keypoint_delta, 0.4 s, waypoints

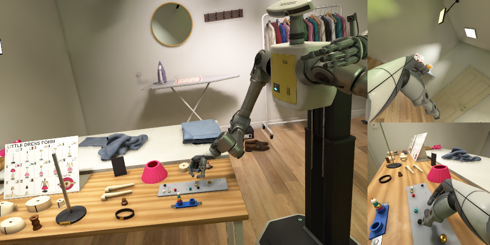R -30 684 1264, -36 83 -43, -78 -1 62, 4, tips 17 36 122, 18 66 124, 6 47 80, -11 43 72. L 326 101 762, -99 11 -1, 1 9 100, 104, tips 9 10 133, 25 -112 135, 6 -113 135, -11 -113 131. Base. Camera 1481, -4 30 95, 99 13 0

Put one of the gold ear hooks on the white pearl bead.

R507510513496500503503500497t500500500i500500500m500500500r500500500 L500500500 B500500500
